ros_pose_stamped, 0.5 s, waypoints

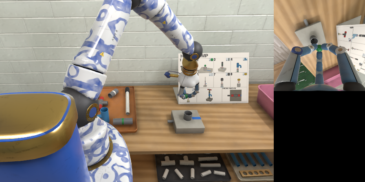R 385 -399 944, 26 -10 -96, 62 -74 24, 15, tips 0 -15 147, 13 7 146, -14 8 147. Base. Camera -340 -145 1442, 84 -3 -54, -4 -100 -1
pose: {position: {x: 0.3852, y: -0.3994, z: 0.9438}, orientation: {x: 0.928, y: 0.346, z: 0.104, w: 0.091}}
gripper: {position: 0.0147}
thumb: {thumb_x: 0.0000, thumb_y: -0.0149, thumb_z: 0.1465}
index: {index_x: 0.0130, index_y: 0.0070, index_z: 0.1459}
middle: {middle_x: -0.0141, middle_y: 0.0083, middle_z: 0.1465}
base: {forward: 0.0000, left: 0.0000, turn_left: 0.000}

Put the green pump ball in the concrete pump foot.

pose: {position: {x: 0.3807, y: -0.4203, z: 0.9176}, orientation: {x: 0.938, y: 0.320, z: 0.111, w: 0.072}}
gripper: {position: 0.0005}
thumb: {thumb_x: 0.0000, thumb_y: -0.0064, thumb_z: 0.1424}
index: {index_x: 0.0039, index_y: 0.0021, index_z: 0.1413}
middle: {middle_x: -0.0038, middle_y: 0.0010, middle_z: 0.1409}
base: {forward: 0.0002, left: -0.0002, turn_left: 0.000}
